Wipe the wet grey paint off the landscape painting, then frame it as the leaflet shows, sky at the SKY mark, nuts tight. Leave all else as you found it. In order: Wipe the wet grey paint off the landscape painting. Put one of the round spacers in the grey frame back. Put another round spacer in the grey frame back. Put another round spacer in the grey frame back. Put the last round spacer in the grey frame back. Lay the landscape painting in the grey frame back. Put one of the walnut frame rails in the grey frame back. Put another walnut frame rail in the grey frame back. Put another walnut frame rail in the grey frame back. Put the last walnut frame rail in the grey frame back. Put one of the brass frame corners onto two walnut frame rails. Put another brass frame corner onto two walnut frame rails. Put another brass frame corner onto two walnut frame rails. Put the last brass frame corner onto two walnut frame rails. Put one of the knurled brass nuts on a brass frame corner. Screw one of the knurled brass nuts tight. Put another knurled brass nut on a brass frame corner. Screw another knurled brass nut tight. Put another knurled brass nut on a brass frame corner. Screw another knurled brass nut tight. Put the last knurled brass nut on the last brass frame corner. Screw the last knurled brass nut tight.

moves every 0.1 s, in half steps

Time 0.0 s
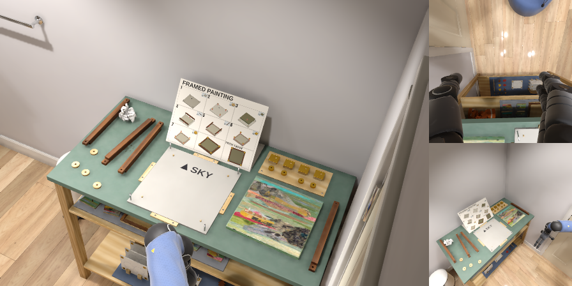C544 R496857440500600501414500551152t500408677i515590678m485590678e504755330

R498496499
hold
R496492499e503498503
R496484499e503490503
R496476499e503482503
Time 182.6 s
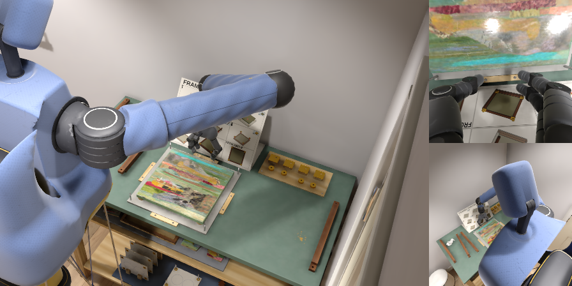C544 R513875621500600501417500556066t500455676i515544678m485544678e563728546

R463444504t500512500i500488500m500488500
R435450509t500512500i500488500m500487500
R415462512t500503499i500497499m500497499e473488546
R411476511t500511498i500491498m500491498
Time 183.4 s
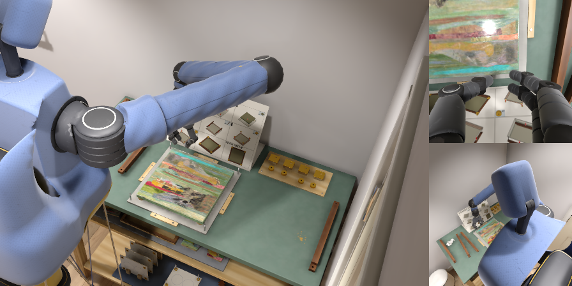C544 R488865624500600500417500556032t500473676i515527677m485527677e555725558

R436498507e471508539
R429496509e468506542
R433496510m500501500e470508538
R447496507e477506528
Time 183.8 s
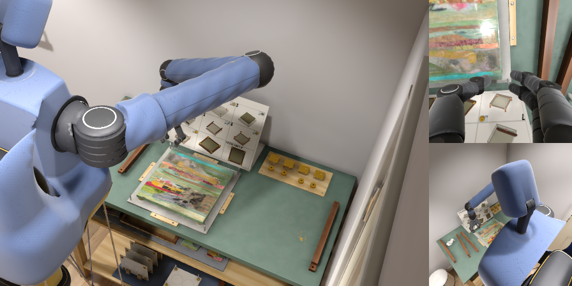C544 R475865626500600500417500556037t500469676i515529678m485529678e549726567

R456498504
R447498505
R433496508500498500500
R433498508
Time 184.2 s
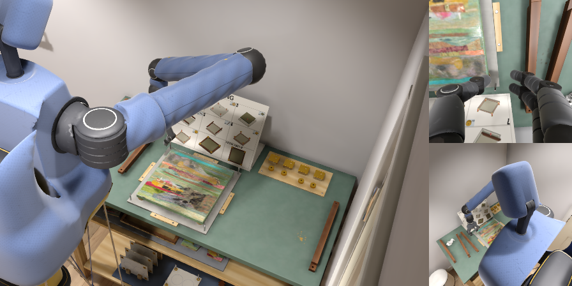C544 R463865627500600500416500555037t500469676i515529678m485529678e543727573

R442498507
R451498506e471504528
R454498505
R447496507
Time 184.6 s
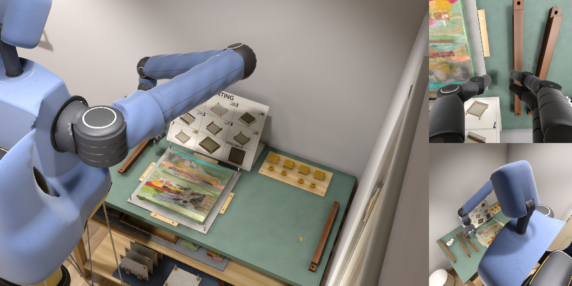C544 R453865629500600500416500555037t500469676i515529678m485529678e536728580

R440498506
R445498506
R454498503
R465496502
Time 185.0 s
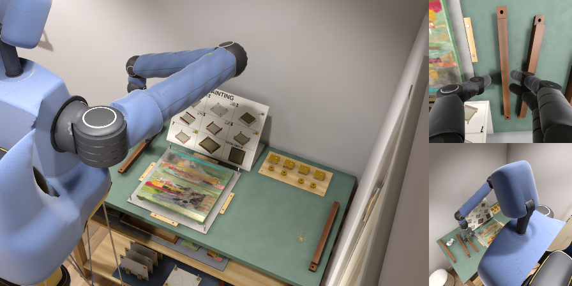C544 R443865630500600500416500555037t500469676i515529678m485529678e529731586

R469496504e479504516
R456498505e468504525
R438500508e457510531
R426502510e449514535
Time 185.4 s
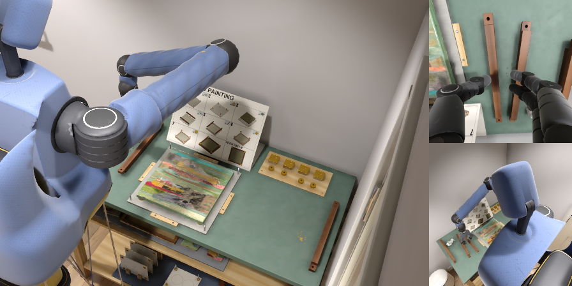C544 R435865631500600500416500555037t500469676i515529678m485529678e522731591

R424502511e447514534
R432504507e451512531
R445502506e460512524
R461502503
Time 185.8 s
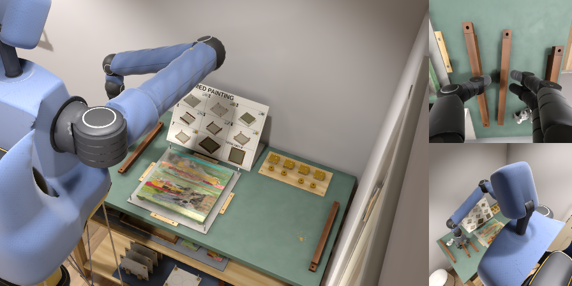C544 R420866633500600500416500555038t500469676i515529678m485529678e511734597

R470500502
R483500500
R492498499500498500500
hold
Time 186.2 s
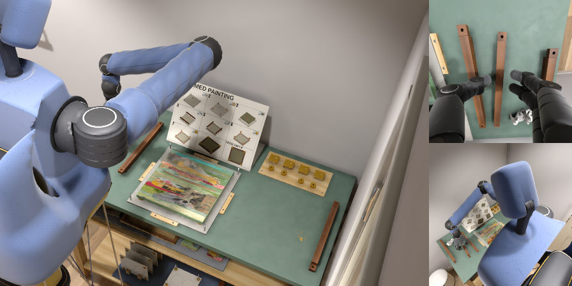C544 R418866633500600500416500554038t500469676i515529678m485529678e508735599

hold
hold
R507504515
R520512533
R531522549
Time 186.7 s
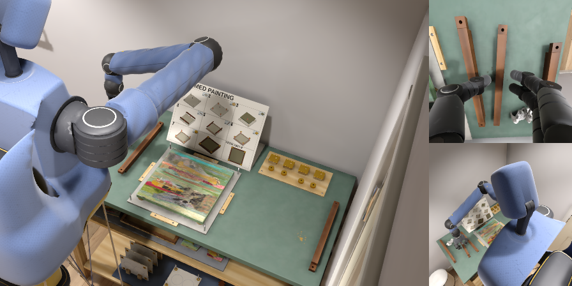C544 R420868636500600500416500554038t500469676i515529678m485529678e509735599

R537526558e503510497
R535524557e501510498
R531520551e498510499
R525516543e498508499
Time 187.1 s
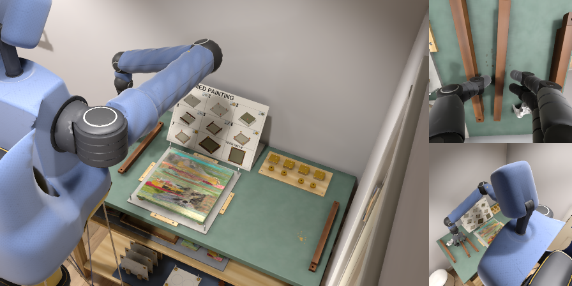C544 R428874649500600499416500554038t500469676i515529678m485529678e509737598

R520514535
R515516524
R510520514
R506526508
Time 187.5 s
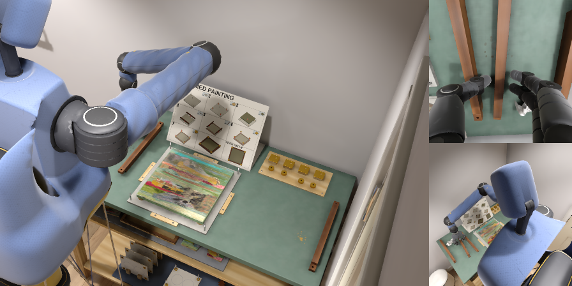C544 R431878654500600500416500554038t500469676i515529678m485529678e508739599

R501530503
R498528499
R496522499
R496512499
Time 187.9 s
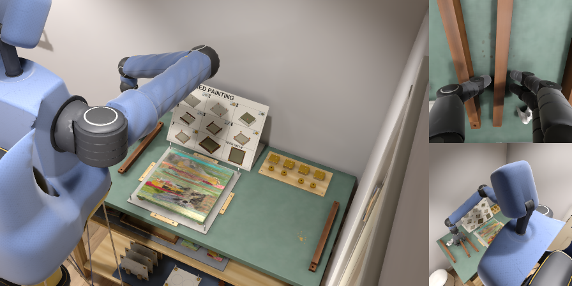C544 R432884655500600500416500554038t500469676i515529678m485529678e506744598

hold
hold
Rt500503500i500496500m500496500
Rt500511500i500488500m500488500
hold
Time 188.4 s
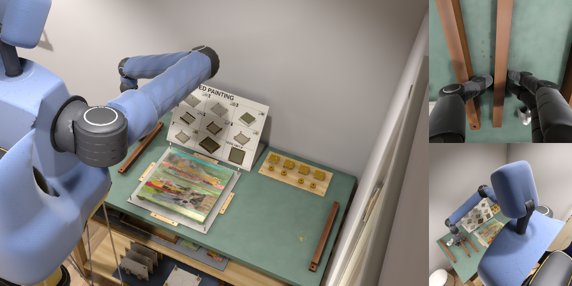C544 R432884655500600500416500554025t500475676i515523678m485523678e506744598

Rt500501500i500499500m500499500
Rt500505498i500496498m500496498
Rt500512495i500491496m500492496
Rt500520492i500484494m500484494
Rt500521492i500483494m500483494
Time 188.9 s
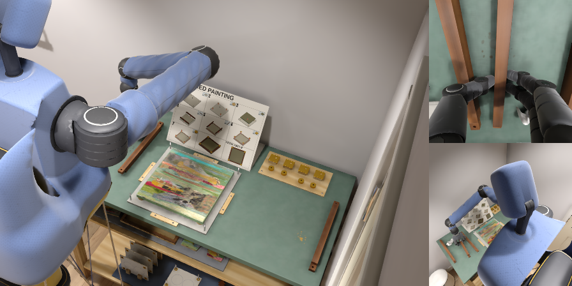C544 R432884655500600500416500554019t500478675i515520677m485520677e506744598

Rt500520492i500483494
hold
hold
R498478499
R498458499e506472502
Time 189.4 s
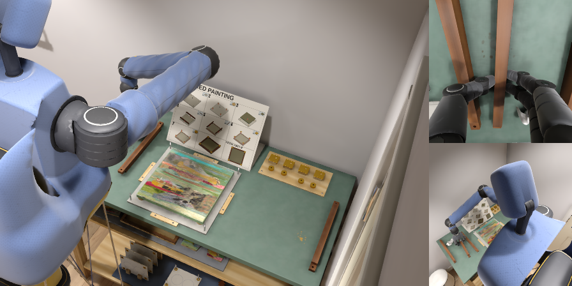C544 R432883654500600500416500554018t500479675i515519677m485519677e507743598

R499444496e510460501
R500442487
R507444473500504500500
R514452456500510500500
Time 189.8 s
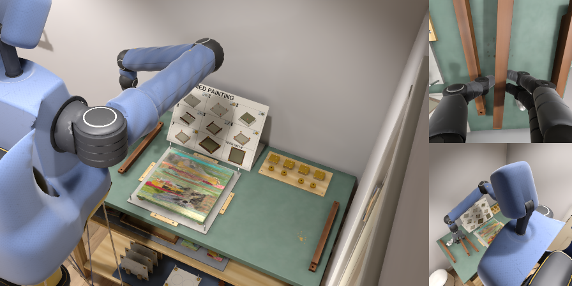C544 R432871652500600501416500555018t500479675i515519677m485519677e511735597

R525462435500518500500
R534468423498524499500
R536482430498526499500e556496461
R530492451497526501500e544504467
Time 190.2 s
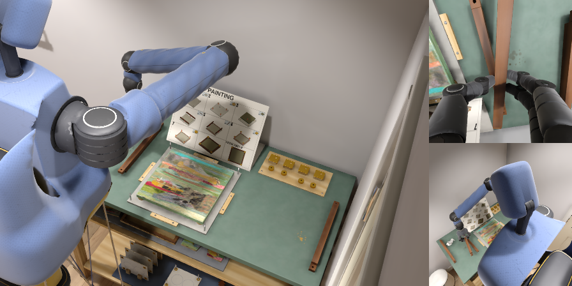C544 R439865638500600502426499567018t500479675i515519677m485519677e523733590

R528498463497528501500e536510470
R531498466498532499500e536506470
R544498460498546499500
R557496454498558499500
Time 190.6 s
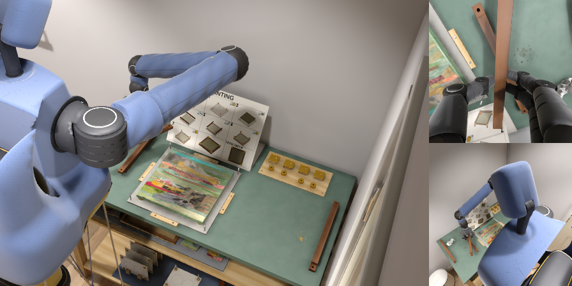C544 R447865631500600501445500584018t500479675i515519677m485519677e532734583

R565498455500564500500
R563496459500564500500e558512440
R561498466500560500500e552508442
R554498475498554499500e543508450
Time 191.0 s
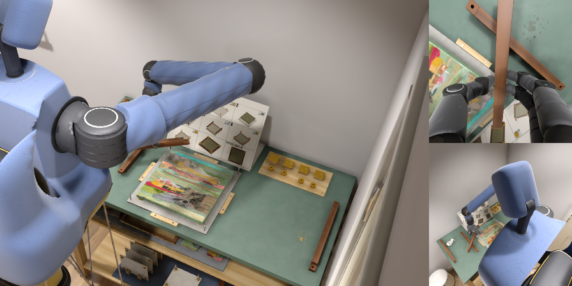C544 R461865622500600501488499599018t500479675i515519677m485519677e544737570

R548498479498544499500e538508454
R542496483500536500500e534504457
R536496489500528500500e527502465
R529496491500522500500e521504471
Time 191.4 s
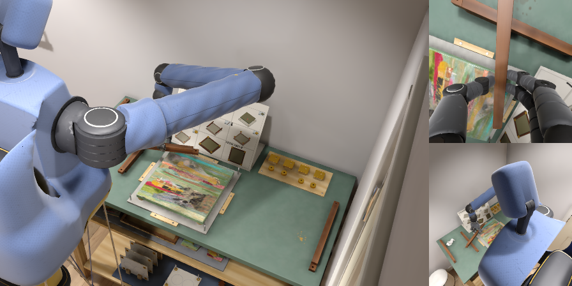C544 R470865619500600500514500599018t500479675i515519677m485519677e551737562

R532498492500522500500e521504469
R543500494500524500500e523504466
R555504500500524500500e527502461
R564508506500522500500e523502464
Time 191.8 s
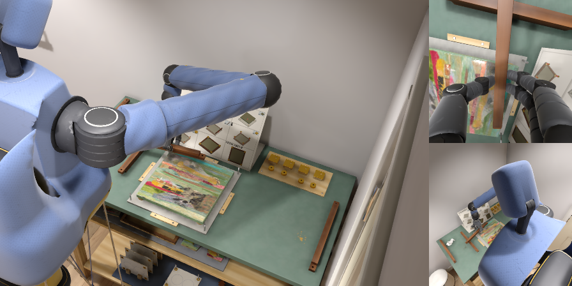C544 R480866619500600500532500595018t500479675i515519677m485519677e556738555

R561510509500518500500
R551508512500512500500
R536504511501508498500
R525502507501506498500
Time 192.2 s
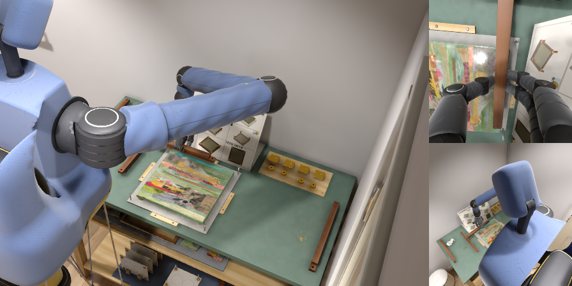C544 R492868621500600500542500591017t500479675i515519677m485519677e559738551

R512500502
hold
hold
hold
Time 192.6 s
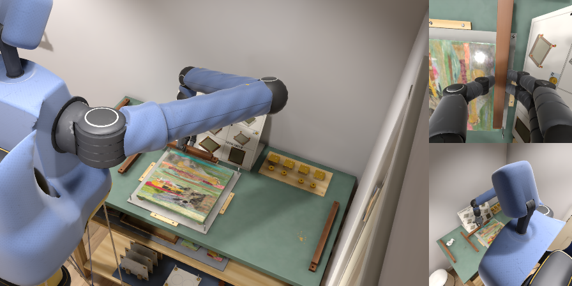C544 R494869621500600500543500590017t500479675i515519677m485519677e560738550

hold
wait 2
R515496495502500501500
R535498491
R556498486502502501500e527492454
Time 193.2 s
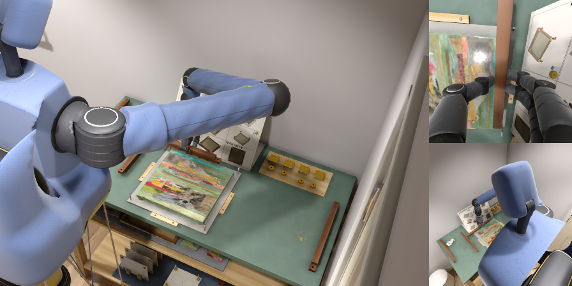C544 R498869620500600501543499590017t500479675i515519677m485519677e562738547

R565498483502502501500e529490449
R566498481e527496448
R559500483504502499500e524498451
R552498486504500499500
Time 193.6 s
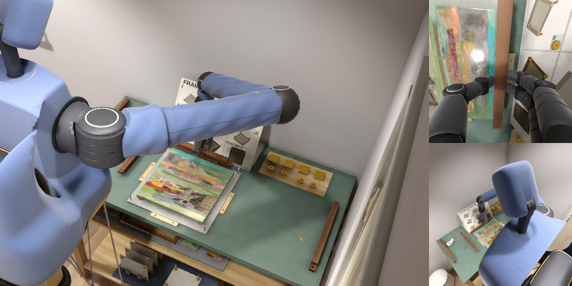C544 R512870617500600503544497590017t500479675i515519677m485519677e567736537

R542496489
R532496492
R524500494
R514504496
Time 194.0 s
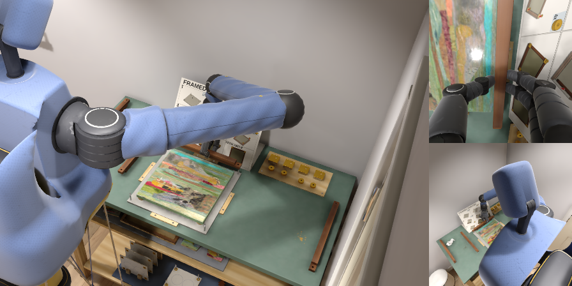C544 R519870616500600503544497590017t500479675i515519677m485519677e570736531

R505508498
R499506497
R497502497
R496498499
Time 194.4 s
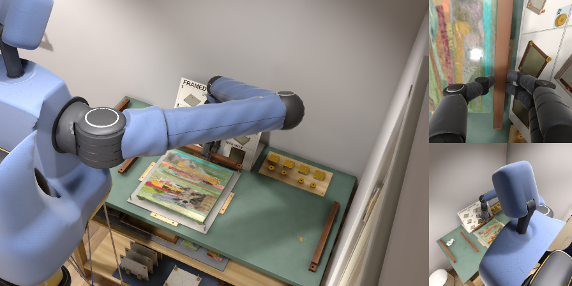C544 R520872616500600503544497590017t500479675i515519677m485519677e570737530

R496498501
R497498503
R499498504
R498498499
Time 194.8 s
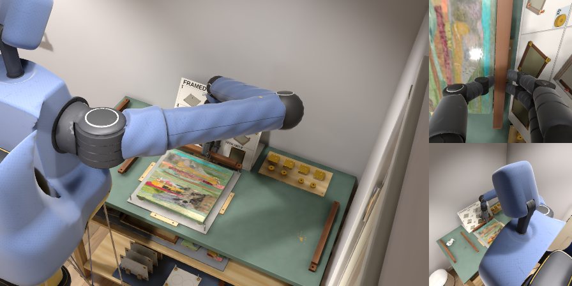C544 R520872616500600503544497590017t500479675i515519677m485519677e570737531

R498498495
R498498493
R496498492
R497498497
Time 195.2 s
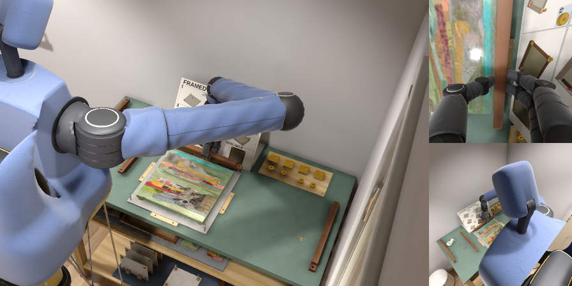C544 R520872615500600504544497590017t500479675i515519677m485519677e570737530

R497500501t500518492
R499500504
R498498506
R497498501
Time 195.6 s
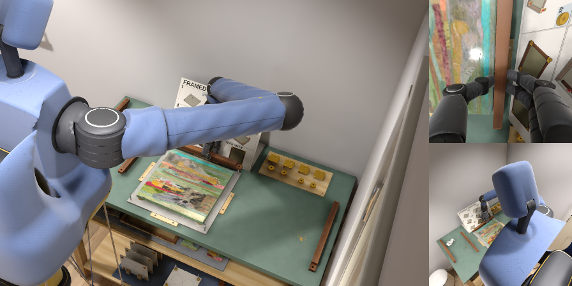C544 R520873616500600503544497590017t500479675i515519677m485519677e570738531

R495498496
hold
hold
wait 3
R498500499502500501500
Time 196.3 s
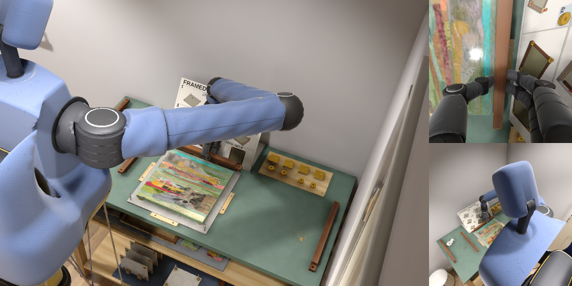C544 R520873616500600503544497590017t500479675i515519677m485519677e570738531

R498502499501500503500
R498504499
R497502501e499498504
R496502501
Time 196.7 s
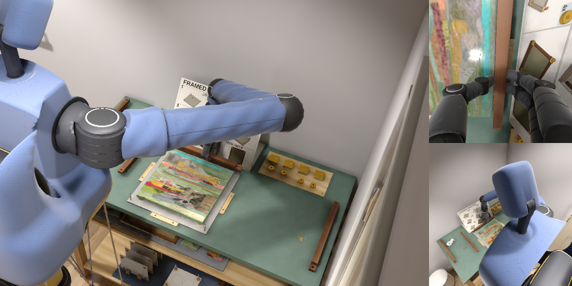C544 R520875616499600504544497590017t500479675i515519677m485519677e570739530

R494498500
R496500494
R498500493
R499500496
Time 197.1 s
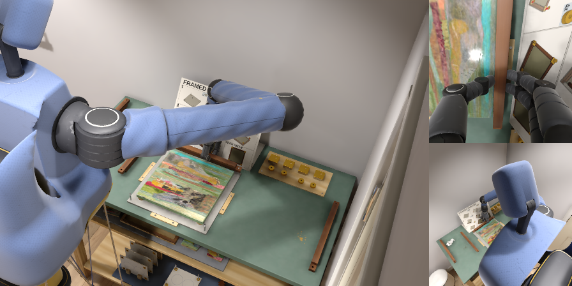C544 R520875616499600504544497590018t500479675i515519677m485519677e570738530

R500500500
hold
R496500501
R496500501
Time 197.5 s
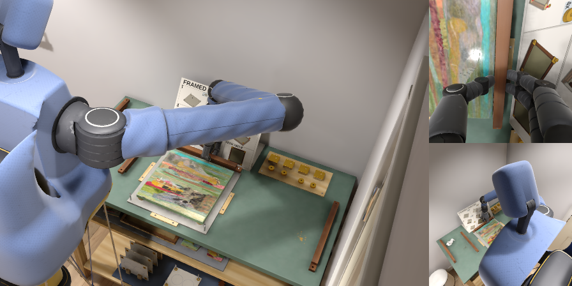C544 R520876616499600504544497590018t500479675i515519677m485519677e570739531

R497500501
R498500499
R498500499
hold
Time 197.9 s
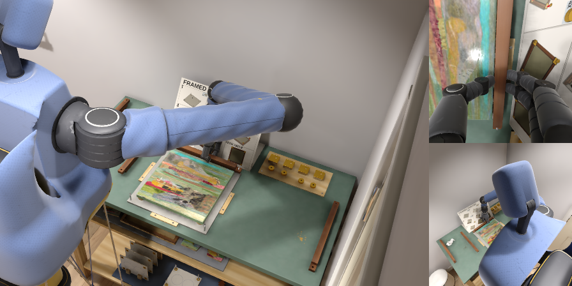C544 R520877616499600504544497590018t500479675i515519677m485519677e569739531

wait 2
Rt500509497i500491497m500492498
Rt500501500i500499500m500499500
Rt500499500i500501500m500501500
Rt500498500i500503500m500503500
Rt500497499i500504499m500504499
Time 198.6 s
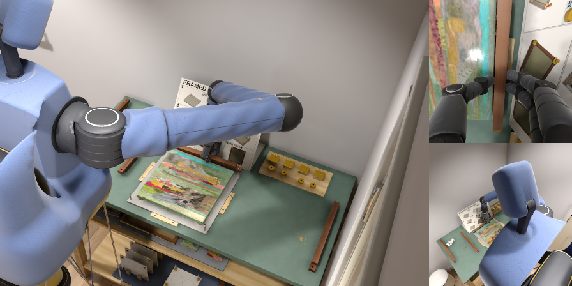C544 R520877616499600504544497590021t500477676i515521678m485521678e569739531

Rt500494500i500507500m500506500
Rm500506500
Rt500496501m500504501
hold
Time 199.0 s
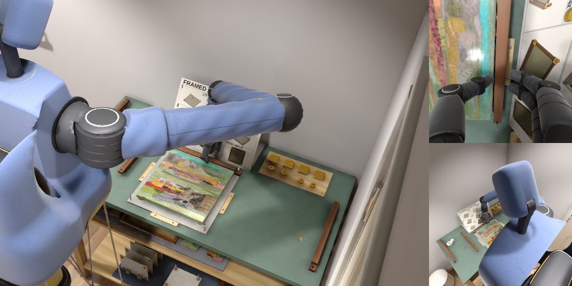C544 R520877616499600504544497590033t500471676i515527678m485527678e569739531

Ri500501500
R499486497t500499501m500501500
R501466496500498500500
R509452486500494500500
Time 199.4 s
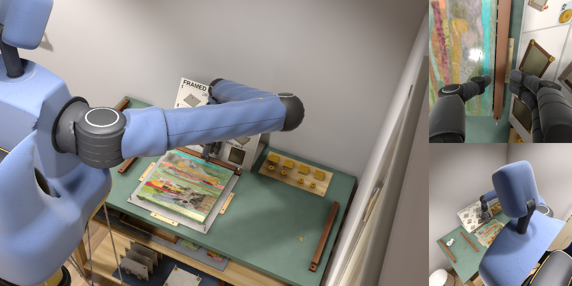C544 R521873616498600504543497590035t500470677i515528678m485528678e570738530

R523452472498488499500
R541462451496480501500e523468449
R561472430496472501500e524472432
R574482418494466500500m500499500e527472418
